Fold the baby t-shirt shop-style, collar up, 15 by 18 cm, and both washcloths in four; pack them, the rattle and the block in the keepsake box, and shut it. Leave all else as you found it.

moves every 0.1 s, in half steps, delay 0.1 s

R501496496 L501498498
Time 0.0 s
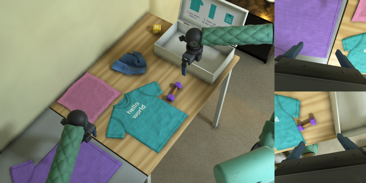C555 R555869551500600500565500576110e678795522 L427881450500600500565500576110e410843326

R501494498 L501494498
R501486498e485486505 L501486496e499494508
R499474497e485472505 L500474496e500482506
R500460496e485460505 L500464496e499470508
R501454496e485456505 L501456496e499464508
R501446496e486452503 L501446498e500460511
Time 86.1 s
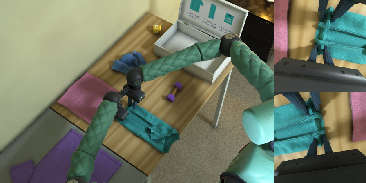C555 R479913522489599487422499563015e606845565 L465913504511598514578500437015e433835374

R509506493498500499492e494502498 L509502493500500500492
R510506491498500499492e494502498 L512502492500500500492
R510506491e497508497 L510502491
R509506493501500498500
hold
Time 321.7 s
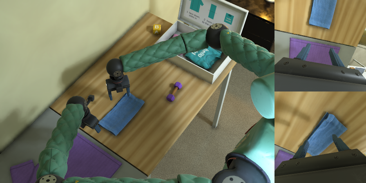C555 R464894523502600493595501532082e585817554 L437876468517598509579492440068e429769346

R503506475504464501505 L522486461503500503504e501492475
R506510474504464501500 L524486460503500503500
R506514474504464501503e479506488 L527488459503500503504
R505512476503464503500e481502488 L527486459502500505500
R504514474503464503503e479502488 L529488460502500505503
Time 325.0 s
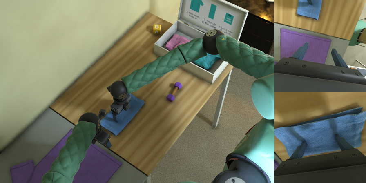C555 R466913510500600500559500581093e582822550 L448872449511598514580500440079e431765327

hold
hold
hold
R504504501500500500492
hold
hold
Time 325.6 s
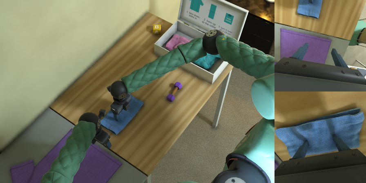C555 R466913510500600500559500581080e582822550 L448872449511598514580500440079e431765327

hold
R504506501500500500493
hold
hold
hold
R504504501500500500492
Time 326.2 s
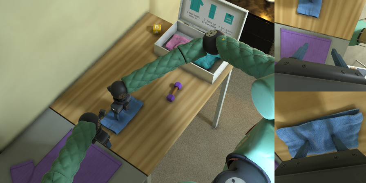C555 R466913511500600500559500581074e582822550 L448872449511598514580500440079e431765327

hold
hold
hold
R504504500502500501493
hold
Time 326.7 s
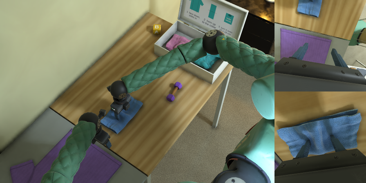C555 R466913511500600500559500581060e582822550 L448872449511598514580500440079e431765327

hold
hold
R504506500501500498493
hold
hold
hold
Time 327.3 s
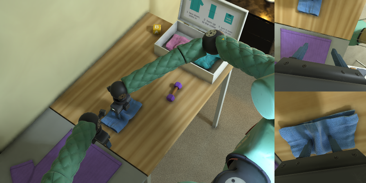C555 R466913510500600501559499581053e581822550 L448872449511598514580500440079e431765327

R504504501498500499492
hold
R504506501500500500500
hold
R504506500500500500493
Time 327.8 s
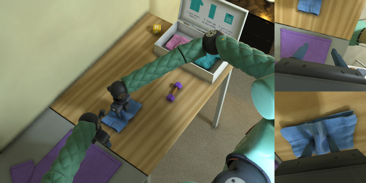C555 R466913510500600500559500581045e582822550 L448872449511598514580500440079e431765327

hold
hold
hold
R504506500500500500492
hold
hold
